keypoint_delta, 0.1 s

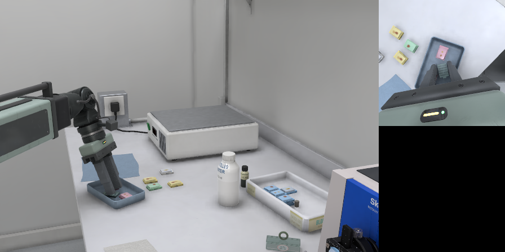R -219 503 1117, 31 94 -10, -29 -1 -96, 33. Camera 532, 0 28 96, 100 1 0

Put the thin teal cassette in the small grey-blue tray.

R483492505531485491531486491
